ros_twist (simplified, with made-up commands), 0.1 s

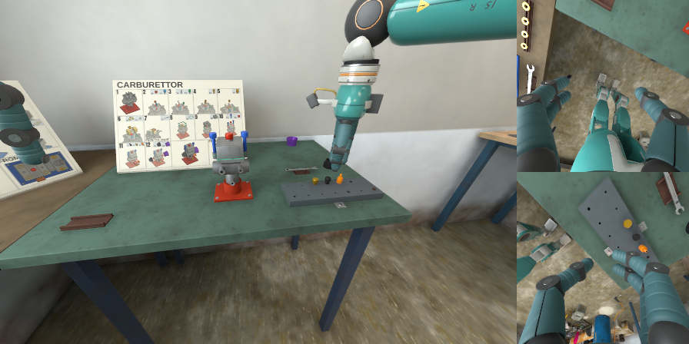R 510 -235 127, 0 0 -100, 80 -60 0, 26, tips 0 -22 146, 12 21 146, -12 21 147. L 370 239 221, 1 -1 -100, 35 -94 1, 95, tips 0 56 146, 12 -55 147, -12 -56 147. Base. Head -9 29. Camera 198 -14 283, 87 -13 -48, -15 -99 0

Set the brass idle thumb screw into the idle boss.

right_twist: {linear: {x: 0.147, y: 0.003, z: -0.099}, angular: {x: 0.00, y: 0.00, z: 1.39}}
right_gripper: {position: 0.027}
right_thumb: {thumb_x: 0.000, thumb_y: 0.000, thumb_z: 0.000}
right_index: {index_x: 0.000, index_y: 0.000, index_z: 0.000}
right_middle: {middle_x: 0.000, middle_y: 0.000, middle_z: 0.000}
left_twist: {linear: {x: 0.000, y: 0.000, z: 0.000}, angular: {x: 0.00, y: 0.00, z: 0.00}}
left_gripper: {position: 0.095}
left_thumb: {thumb_x: 0.000, thumb_y: 0.000, thumb_z: 0.000}
left_index: {index_x: 0.000, index_y: 0.000, index_z: 0.000}
left_middle: {middle_x: 0.000, middle_y: 0.000, middle_z: 0.000}
cmd_vel: {linear: {x: 0.000, y: 0.000}, angular: {z: 0.00}}
head: {pan: 0.00, tilt: 0.00}
